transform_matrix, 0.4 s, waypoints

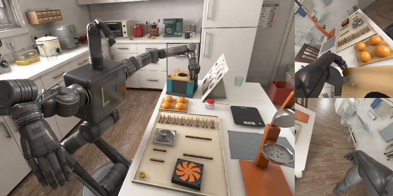R 275 -455 1068, 0 0 -100, 94 -35 0, 96, tips 15 -12 123, 21 106 124, 4 106 125, -13 107 122, -28 104 102. L 336 637 917, 0 0 -100, -51 86 0, 25, tips 16 -26 125, 24 -66 125, 7 -67 125, -10 -42 56, -22 -41 51. Base. Camera 676 -637 1452, -44 76 -47, 88 47 -6
right matrix: 0.345 0.938 -0.003 0.275 0.938 -0.345 -0.003 -0.455 -0.004 -0.002 -1.000 1.068; gripper: 0.096; thumb: 0.015 -0.012 0.123; index: 0.021 0.106 0.124; middle: 0.004 0.106 0.125; ring: -0.013 0.107 0.122; little: -0.028 0.104 0.102
left matrix: -0.858 -0.514 0.003 0.336 -0.514 0.858 0.001 0.637 -0.003 -0.001 -1.000 0.917; gripper: 0.025; thumb: 0.016 -0.026 0.125; index: 0.024 -0.066 0.125; middle: 0.007 -0.067 0.125; ring: -0.010 -0.042 0.056; little: -0.022 -0.041 0.051
base: 0.000 0.000 0.000

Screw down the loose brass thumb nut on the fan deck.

right matrix: 0.346 0.938 -0.003 0.274 0.938 -0.346 -0.002 -0.455 -0.003 -0.002 -1.000 1.068
left matrix: -0.251 -0.968 -0.001 0.335 -0.968 0.251 0.002 0.637 -0.001 0.001 -1.000 0.916; gripper: 0.031; thumb: 0.016 -0.023 0.124; index: 0.024 -0.068 0.125; middle: 0.007 -0.070 0.125; little: -0.021 -0.041 0.052
base: 0.000 0.000 0.001
